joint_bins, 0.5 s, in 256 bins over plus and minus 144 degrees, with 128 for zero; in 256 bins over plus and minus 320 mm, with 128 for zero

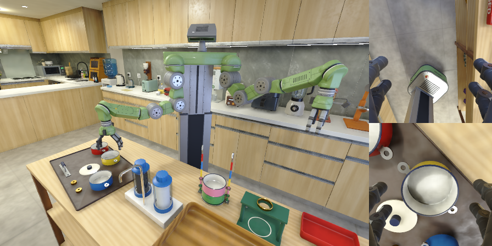R joints 72 -8 76 38 129 136 -25, 223 -625 99, 0 0 -100, 13 99 0, 115, tips 18 -66 147, 18 65 147, -18 65 147, -18 -66 147. L joints 24 52 61 2 115 154 -143, 598 426 335, 0 0 -100, 60 -80 0, 115, tips 19 66 147, 18 -65 147, -18 -65 147, -18 65 147. Torso joints 707. Base. Camera 1241 -318 642, -92 15 -37, 16 99 1

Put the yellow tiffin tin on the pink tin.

127 131 119 130 133 121 134 215 128 129 128 128 127 128 128 127 128 128 129 128 128 128 128 128 128 128 128 233 128 128 128 128 128 128 128 128 128 128 128 128 128 128 128 128
